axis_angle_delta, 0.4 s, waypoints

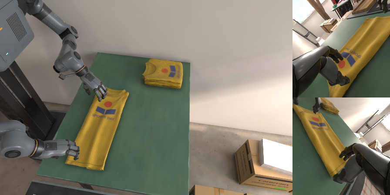R 426 -370 75, 1 1 -100, 91 42 2, 60, tips 16 9 123, 27 85 125, 6 85 124, -16 85 121. L 453 -42 78, 0 -1 -100, -94 35 0, 60, tips 17 -8 124, 27 -85 124, 6 -85 124, -16 -85 121. Base. Camera 799 -641 858, -7 62 -78, 99 14 2

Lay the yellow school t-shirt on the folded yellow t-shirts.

right position: 0.2 2.8 0.3; rotation: 0.07 -0.02 -1.00 12.3; gripper: 6.1; thumb: 0.0 -0.1 0.0; index: 0.0 0.0 0.0; middle: 0.0 0.0 0.0; ring: 0.0 0.0 0.0
left position: 1.8 -1.4 0.4; rotation: 0.00 -0.01 -1.00 9.0; gripper: 6.1; thumb: 0.0 0.0 0.0; index: 0.0 0.0 0.0; middle: 0.0 0.0 0.0; ring: 0.0 0.0 0.0
